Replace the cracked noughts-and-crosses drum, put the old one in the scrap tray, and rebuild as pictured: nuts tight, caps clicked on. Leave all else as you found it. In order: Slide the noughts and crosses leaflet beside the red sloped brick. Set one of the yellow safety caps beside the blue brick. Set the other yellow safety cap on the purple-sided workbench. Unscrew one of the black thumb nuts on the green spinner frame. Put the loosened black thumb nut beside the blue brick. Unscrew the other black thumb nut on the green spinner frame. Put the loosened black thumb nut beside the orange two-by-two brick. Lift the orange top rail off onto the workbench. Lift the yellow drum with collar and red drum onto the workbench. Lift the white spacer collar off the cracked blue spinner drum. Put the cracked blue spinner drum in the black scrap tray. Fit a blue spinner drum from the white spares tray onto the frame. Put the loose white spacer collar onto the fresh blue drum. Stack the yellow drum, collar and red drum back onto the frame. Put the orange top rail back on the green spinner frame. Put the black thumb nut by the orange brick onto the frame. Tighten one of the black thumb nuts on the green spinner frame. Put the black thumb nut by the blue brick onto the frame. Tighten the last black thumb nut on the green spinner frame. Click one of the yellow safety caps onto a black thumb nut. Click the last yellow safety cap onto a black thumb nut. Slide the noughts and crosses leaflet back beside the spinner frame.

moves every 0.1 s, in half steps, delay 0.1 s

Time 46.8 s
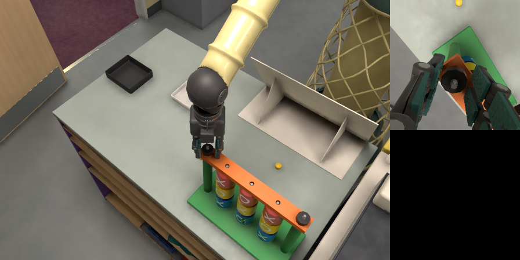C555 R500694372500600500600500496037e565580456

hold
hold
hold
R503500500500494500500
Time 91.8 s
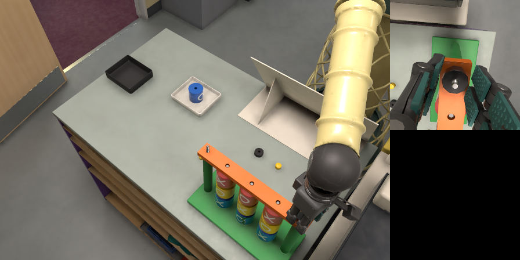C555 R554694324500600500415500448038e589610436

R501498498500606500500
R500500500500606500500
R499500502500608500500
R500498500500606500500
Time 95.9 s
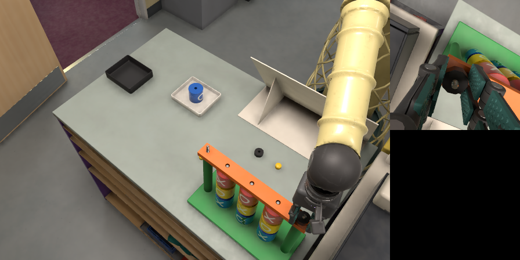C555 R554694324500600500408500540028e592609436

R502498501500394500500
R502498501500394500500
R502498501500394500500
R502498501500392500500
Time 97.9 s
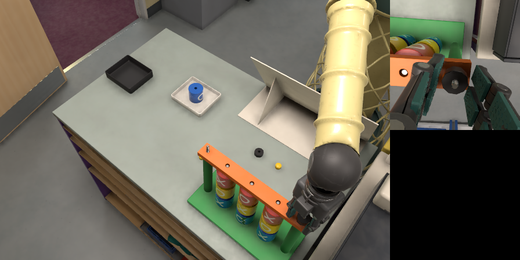C555 R554694324499600500553500415038e585610438

R502500501500604500500
R502500501500606500500
R500498500500608500500
R500500500500608500500
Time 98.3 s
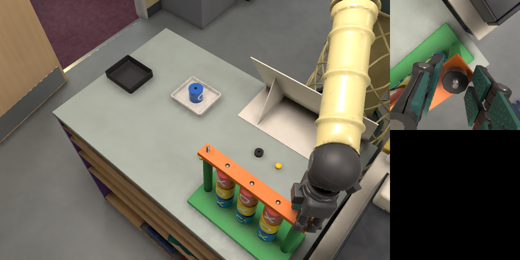C555 R554694324499600500479500402038e587609437

R500500500500606500500
R500500500500606500500
R502498501500606500500
R503500500500608500500
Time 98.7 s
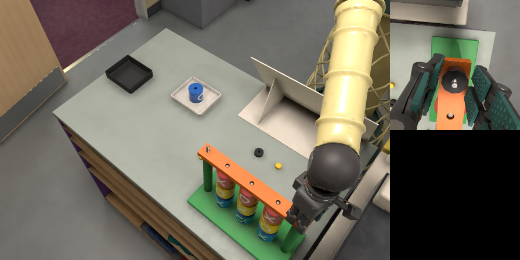C555 R554694324500600500415500447038e589609437

R500500500500608500500
R500500500500606500500
R500498500500606500500
R502498501500606500500
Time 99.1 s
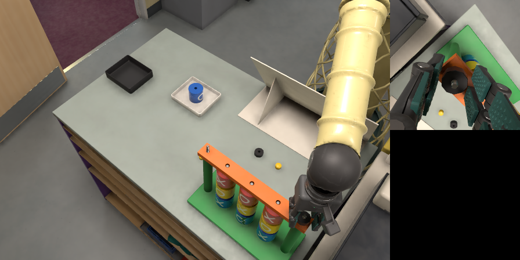C555 R554694324500600500403500525038e591609436

R502500501500608500500
R500500500500606500500
R500500500500606500500
R500500500500606500500
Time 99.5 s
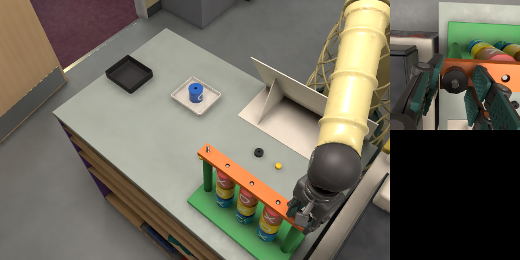C555 R554694324499600500451500587038e593609435

R502500501500608500500
R502498501500606500500
R500498500500606500500
R500500500500606500500
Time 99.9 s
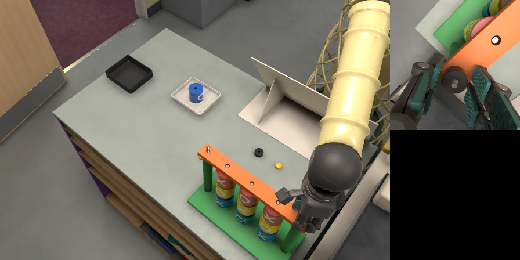C555 R554694324499600500529500596038e595609434

R500502500500606500500
R500500500500606500500
R502498501500600500500
R502498501500584500500
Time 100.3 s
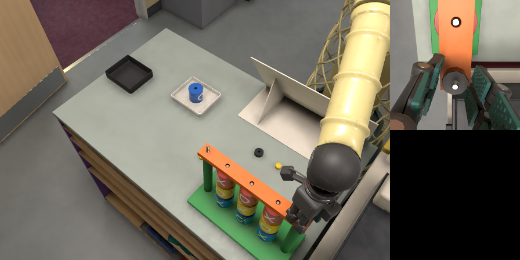C555 R554694324500600500589500546038e597611434

R500500500500558500500
R500500500500526500500
hold
hold
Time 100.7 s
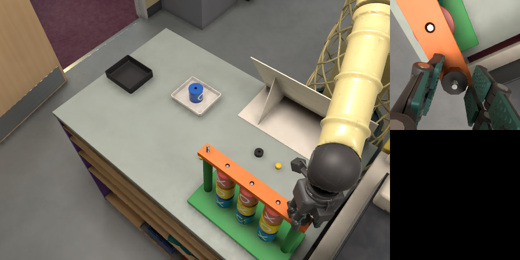C555 R554694324500600500599500513038e598611434

hold
R500500500500500500462
hold
hold
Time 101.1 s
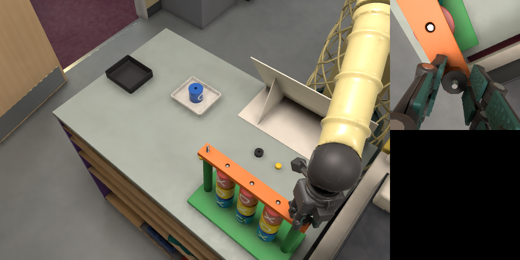C555 R554694324500600500599500513027e598611434

hold
R502500501500484500500
R502500501500456500500
R502500501500428500500
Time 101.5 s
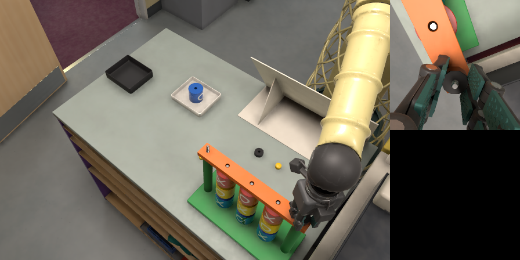C555 R554694324499600500598501522027e598611434

R502500501500406500500
R502500501500396500500
R502500501500394500500
R502500501500394500500
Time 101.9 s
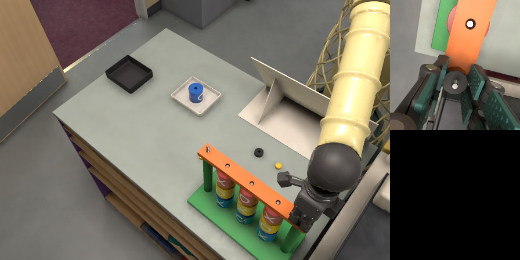C555 R554694324499600500560500580027e596610434

R502500501500392500500
R502500501500392500500
R502500501500394500500
R502500501500394500500
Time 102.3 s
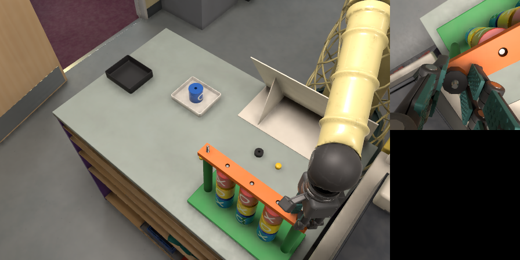C555 R554694324499600500485500599027e594609435

R502500501500392500500
R502500501500392500500
R502500501500394500500
R502500501500392500500
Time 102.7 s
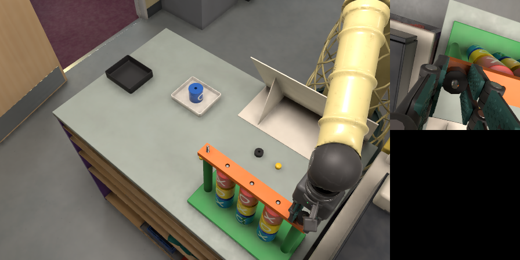C555 R554694324499600500418499557027e592609435

R502500501500392500500
R502500501500392500500
R502500501500394500500
R502500501500394500500
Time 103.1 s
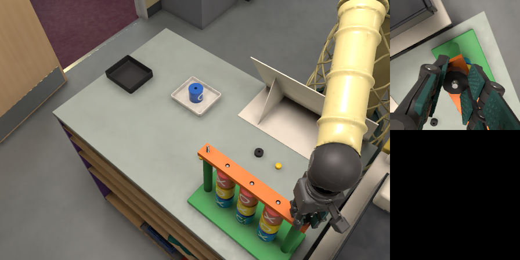C555 R554694324499600500402499480027e590609436

R502500501500394500500
R502500501500392500500
R502500501500392500500
R502500501500394500500
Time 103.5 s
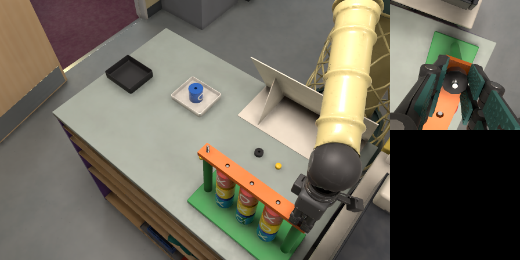C555 R554694324499600500447500415027e588609437

R502500501500394500500
R500500500500394500500
R500500500500392500500
R500500500500400500500
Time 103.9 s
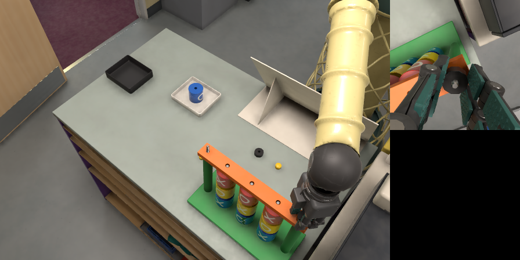C555 R554694324500600500523500403027e586610437

R500500500500416500500
R502500501500444500511
R500500500500474500500
R500498500
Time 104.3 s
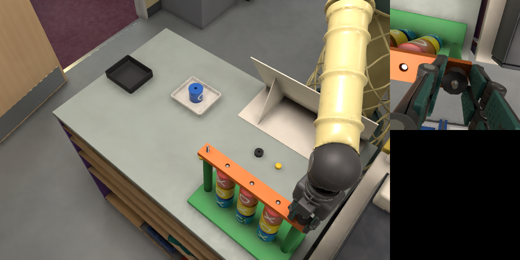C555 R555694324500600500570500428037e584610438

hold
R500498500500516500500
R500500500500544500500
R500500500500572500500
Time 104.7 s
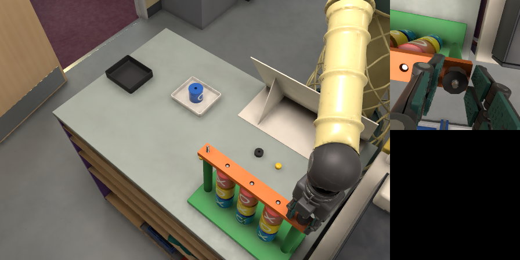C555 R554694324500600500564500423038e585611438

R502498501500592500500
R502498501500604500500
R502498501500606500500
R500502500500606500500
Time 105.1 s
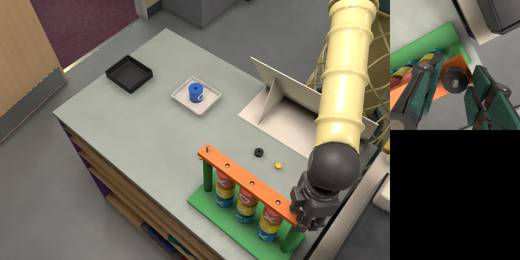C555 R554693324500600500499500400038e586610437

R500502500500608500500
R500500500500606500500
R502498501500606500500
R502498501500606500500
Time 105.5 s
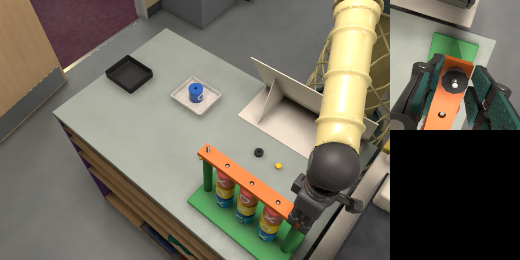C555 R554694324500600500427499432038e588609437

R500500500500606500500
R500500500500606500500
R500500500500606500500
R500498500500608500500
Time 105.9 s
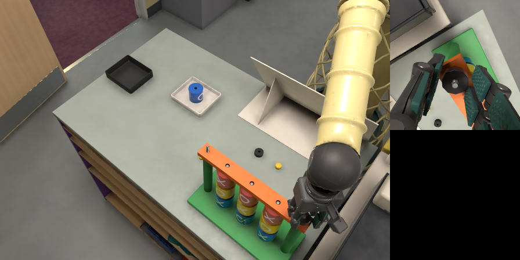C555 R554694324500600499400500505038e590608436

R503498500500608500500
R503500500500606500500
R500500500500606500500
R499500502501606498500
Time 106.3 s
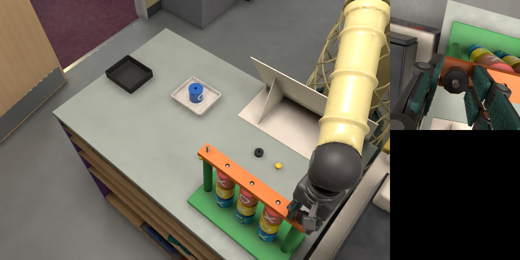C555 R554694324499600500434500575038e593608435

R500500500500608500500
R500500500500608500500
R502498501500606500500
R502500501500606500500
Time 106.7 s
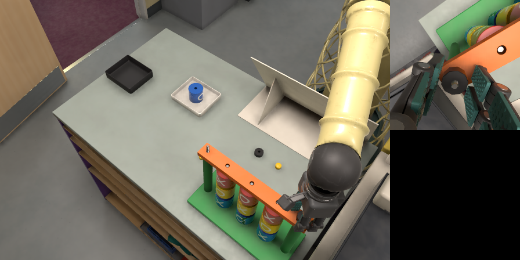C555 R554694324499600500509500600038e594610435

R500500500500608500500
R500500500500606500500
R500500500500606500500
R502500501500598500500
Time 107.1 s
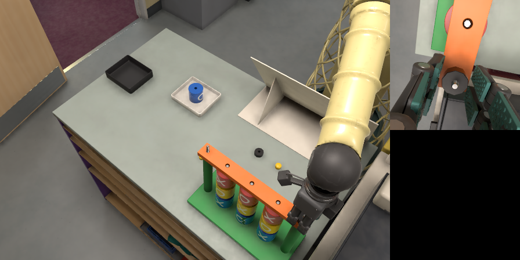C555 R554694324500600500578500562038e596610434

R502500501500584500500
R500498500500558500500
R500500500500526500500
R500500500
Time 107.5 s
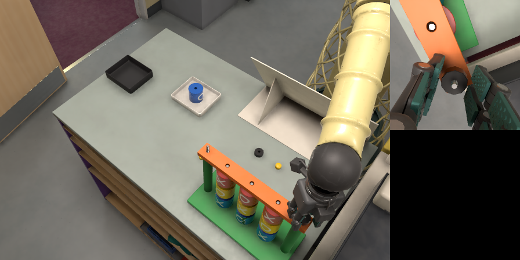C555 R554694324500600500599500514038e598610434

hold
hold
R500498500500500500462
hold
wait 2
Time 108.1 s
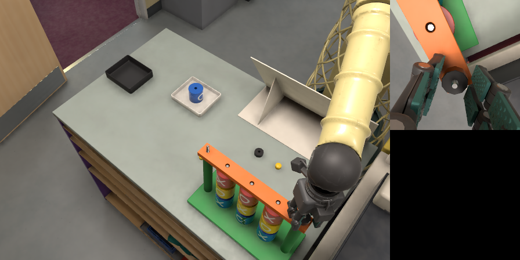C555 R554694324500600500599500513038e598611434

hold
hold
R502500501500484500500
R502498501500456500500
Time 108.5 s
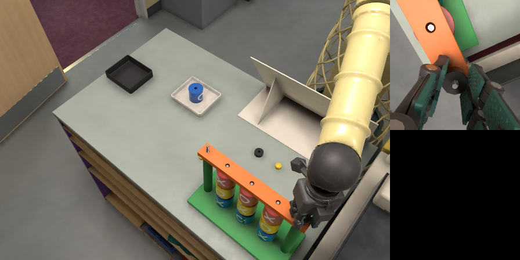C555 R554694324500600500599500514026e598611434

R502498501500428500500
R502498501500408500500
R502498501500396500500
R502498501500394500500
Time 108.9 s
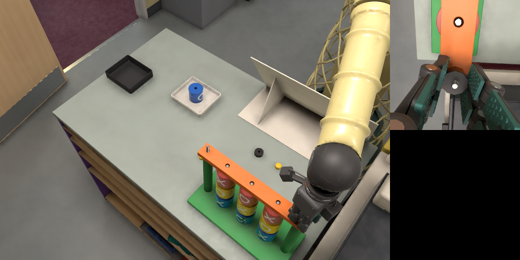C555 R554694324499600500575500566026e596610434

R502498501500394500500
R502498501500392500500
R502498501500392500500
R502498501500394500500
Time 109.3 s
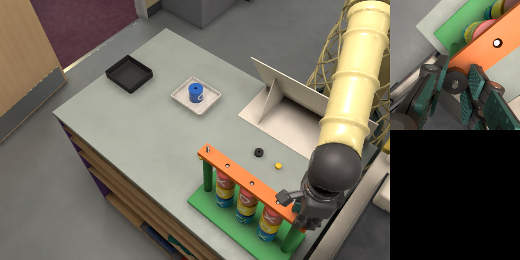C555 R554694324499600500504500600026e595610435

R502498501500394500500
R502498501500394500500
R502498501500392500500
R502498501500392500500
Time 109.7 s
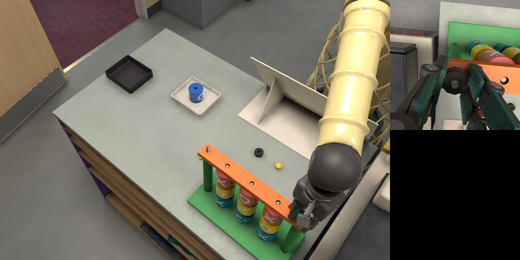C555 R554694324499600500431499573026e593609435

R502498501500392500500
R502498501500394500500
R502498501500394500500
R502498501500392500500
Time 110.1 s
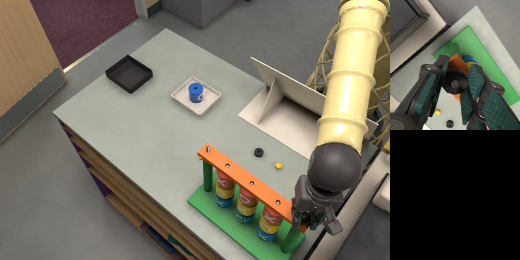C555 R554694324499600500400499501026e590609436

R502498501500392500500
R502498501500394500500
R502498501500394500500
R502498501500392500500
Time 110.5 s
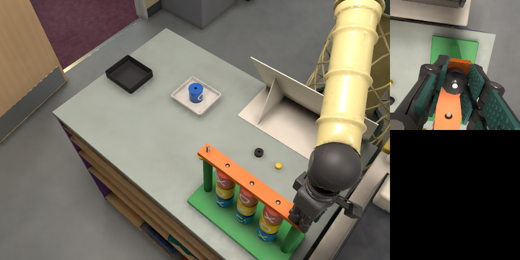C555 R554693324499600500430499428026e588609437

R502498501500392500500
R499498502500394500500
R499498502500394500500
R500496500500394500500
